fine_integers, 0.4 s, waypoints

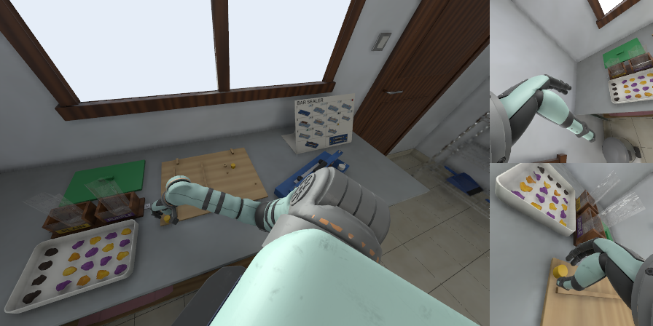R 469 -121 843, -1 0 -100, 86 50 -1, 35, tips 12 16 105, 20 63 105, 5 63 105. L 387 329 1344, 0 0 -100, -100 0 0, 81, tips 13 10 103, 18 -89 104, 3 -90 105. Base. Head -52 44. Camera 71 -64 1450, 40 -57 -72, -79 -62 4
46925,-12089,84278,-15615,-27185,46,3459,1195,1553,10478,1962,6262,10510,483,6282,10494,38695,32889,134392,22204,-22215,28,8060,1270,1036,10330,1783,-8907,10425,344,-8956,10524,0,0,0,-9060,7674

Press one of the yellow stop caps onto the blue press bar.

46973,-12077,82653,-15830,-27161,43,3484,1209,1480,10479,1959,6266,10507,480,6286,10490,38674,32812,134395,22191,-22199,3,8060,1270,1036,10330,1783,-8907,10425,344,-8956,10524,-10,5,-4,-9058,7674
